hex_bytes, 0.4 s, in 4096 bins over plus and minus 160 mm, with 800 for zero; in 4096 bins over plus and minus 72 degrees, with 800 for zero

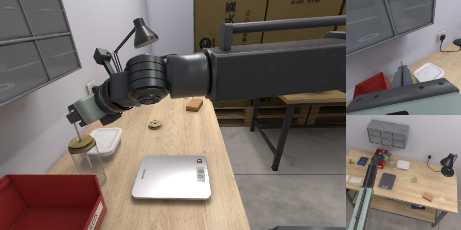R -255 201 398, -81 44 40, 44 0 90, 5. Camera 439, -3 47 88, 100 6 0

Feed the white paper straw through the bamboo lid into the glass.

6547FF8CD800800800EFA
